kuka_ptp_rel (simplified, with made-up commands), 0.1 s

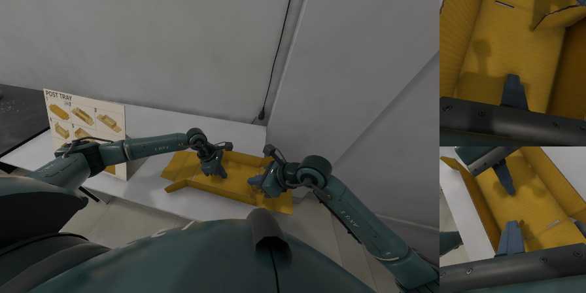R joints 28 31 -45 121 -129 76 -10, 389 -23 87, 22 57 -79, 94 -35 1, 0. L joints 53 41 -75 100 -102 62 -38, 433 85 18, 1 -47 -88, -100 -2 -1, 0. Torso joints 336. Base. Camera 105 19 535, 67 17 -72, 25 -97 0

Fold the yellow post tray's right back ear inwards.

R: PTP_REL {A1 2.02, A2 -0.47, A3 0.95, A4 -3.51, A5 1.32, A6 0.00, A7 -0.91}
R: GRIP(1.4)
